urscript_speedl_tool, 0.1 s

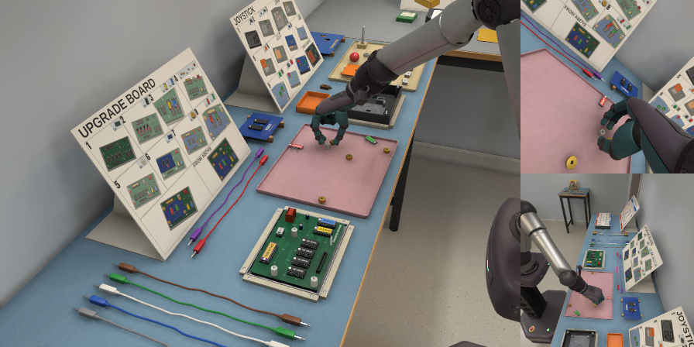R 157 659 1089, 0 100 0, -93 0 38, 20, tips 15 29 124, 24 64 125, 6 64 126, -10 41 66, -21 39 59. Base. Camera 693, -2 57 82, 100 3 0

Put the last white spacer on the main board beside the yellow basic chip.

speedl(in_tool([0.003, 0.002, 0.025, 0.00, 0.00, 0.00]), a=5)
rq_move(202)
set_thumb([0.000, 0.000, 0.000])
set_index([0.000, 0.000, 0.000])
set_middle([0.000, 0.000, 0.000])
set_ring([0.000, 0.000, 0.000])
set_little([0.000, 0.000, 0.000])
set_base([0.000, 0.000, 0.00])
